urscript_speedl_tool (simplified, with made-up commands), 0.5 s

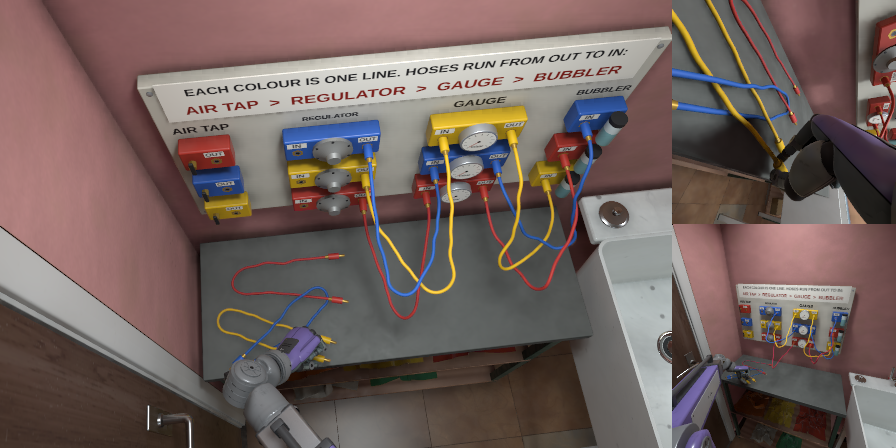R -44 1245 236, 49 86 -14, 27 0 96, 0, tips 15 33 123, 17 57 121, 7 33 70, -8 29 64, -17 31 56. Base. Camera 1277, 0 92 40, 100 0 0

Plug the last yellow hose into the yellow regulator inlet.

speedl(in_tool([-0.011, 0.008, -0.013, -0.01, -0.07, -0.01]), a=5)
rq_move(253)
set_thumb([0.000, 0.000, 0.000])
set_index([0.000, 0.000, 0.000])
set_middle([0.000, 0.000, 0.000])
set_ring([0.000, 0.000, 0.000])
set_little([0.000, 0.000, 0.000])
set_base([0.000, 0.000, 0.000])
